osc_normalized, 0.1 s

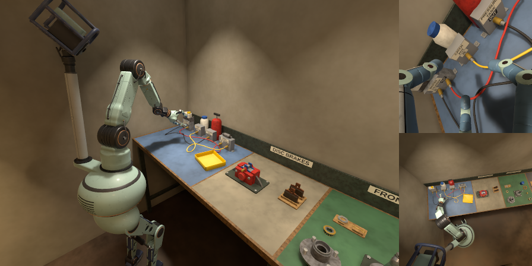R 572 -53 1012, 71 -40 -58, -59 12 -80, 78, tips 0 -47 146, 41 24 146, -41 24 147. Base. Camera -609 -787 1534, 82 41 -41, 45 -89 0

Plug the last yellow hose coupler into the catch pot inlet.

[-0.012, 0.004, 0.005, 0.000, 0.000, 0.000, -0.12, 0.000, 0.000, 0.000, 0.000, 0.000, 0.000, 0.000, 0.000, 0.000, 0.000, 0.000, 0.000]
